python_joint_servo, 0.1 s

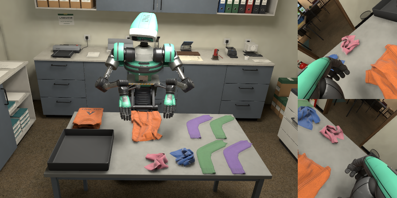R joints 47 24 -35 92 30 -83 28, 585 -119 162, -3 5 -100, 99 13 -3, 57, tips 15 12 125, 21 85 126, 4 83 125, -12 84 122, -28 86 110. L joints 43 28 -33 99 32 -84 28, 564 136 167, -3 -5 -100, -99 14 2, 58, tips 15 -10 124, 21 -83 125, 4 -84 126, -13 -84 122, -28 -86 109. Torso joints 317. Base. Camera 2068 -86 1012, -90 6 -44, 5 100 3
right.servo_j([0.817, 0.412, -0.607, 1.614, 0.524, -1.442, 0.486])
right.gripper.move(0.057)
right.move_thumb(0.015, 0.012, 0.125)
right.move_index(0.021, 0.085, 0.126)
right.move_middle(0.004, 0.083, 0.125)
right.move_ring(-0.012, 0.084, 0.122)
right.move_little(-0.028, 0.086, 0.110)
left.servo_j([0.756, 0.487, -0.573, 1.733, 0.559, -1.464, 0.490])
left.gripper.move(0.058)
left.move_thumb(0.015, -0.010, 0.124)
left.move_index(0.021, -0.083, 0.125)
left.move_middle(0.004, -0.084, 0.126)
left.move_ring(-0.013, -0.084, 0.122)
left.move_little(-0.028, -0.086, 0.109)
torso.move(0.317)
base.move(0.000, 0.000, 0.000)

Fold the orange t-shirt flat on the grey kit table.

right.servo_j([0.828, 0.348, -0.637, 1.493, 0.476, -1.353, 0.496])
right.gripper.move(0.056)
right.move_thumb(0.015, 0.011, 0.125)
right.move_index(0.021, 0.082, 0.126)
right.move_middle(0.004, 0.082, 0.125)
right.move_ring(-0.013, 0.084, 0.122)
right.move_little(-0.028, 0.085, 0.110)
left.servo_j([0.738, 0.454, -0.589, 1.664, 0.525, -1.387, 0.500])
left.gripper.move(0.054)
left.move_thumb(0.015, -0.014, 0.124)
left.move_index(0.021, -0.081, 0.125)
left.move_middle(0.004, -0.082, 0.126)
left.move_ring(-0.013, -0.083, 0.122)
left.move_little(-0.028, -0.085, 0.109)
